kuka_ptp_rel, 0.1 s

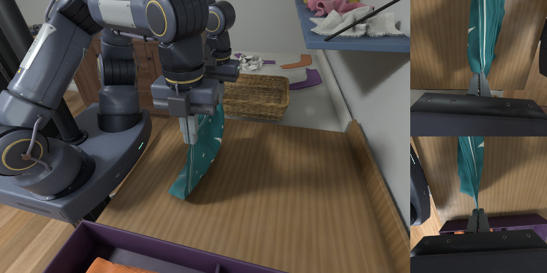R joints -73 70 -103 94 -130 -92 63, 431 -98 235, 0 0 -100, 100 0 0, 2. L joints -46 25 -38 102 -5 62 -82, 431 154 182, 0 0 -100, -100 7 0, 2. Torso joints 462. Base. Camera 566 -424 515, -24 74 -62, 96 27 -4

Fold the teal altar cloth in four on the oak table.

R: PTP_REL {A1 1.03, A2 0.29, A3 0.77, A4 -0.57, A5 0.51, A6 0.51, A7 0.00}
R: GRIP(0.0)
L: PTP_REL {A1 1.05, A2 1.09, A3 0.35, A4 -0.74, A5 0.51, A6 -0.47, A7 -0.67}
